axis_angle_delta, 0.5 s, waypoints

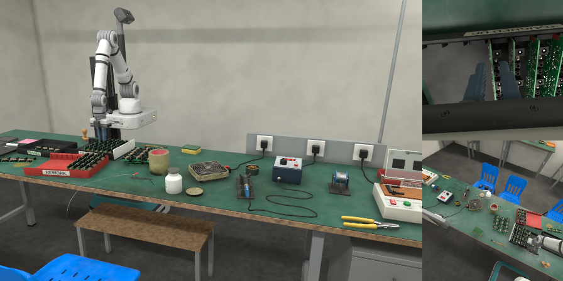R 127 -406 56, 0 -1 -100, 100 2 0, 17. Base. Camera 1265 -1793 569, -31 90 -30, 95 32 0

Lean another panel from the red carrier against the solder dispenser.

position: 0.7 -2.3 7.1; rotation: -0.33 -0.36 0.87 9.6; gripper: 2.0
